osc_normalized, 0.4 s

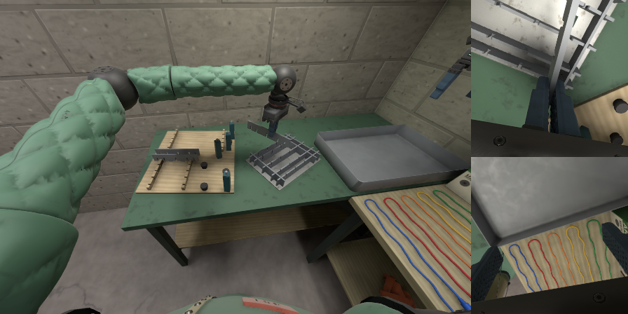R 624 -715 349, 0 0 -100, 0 -100 0, 110. L 684 -175 171, -1 0 -100, -72 69 1, 5. Base. Head -2 43. Camera 144 -9 561, 72 -2 -69, -3 -100 0

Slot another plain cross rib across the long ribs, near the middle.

[-0.001, -0.002, 0.000, 0.000, 0.000, 0.000, -1.00, 0.035, -0.451, -0.154, 0.001, 0.012, -0.166, 1.00, 0.000, 0.000, 0.000, 0.000, 0.000]
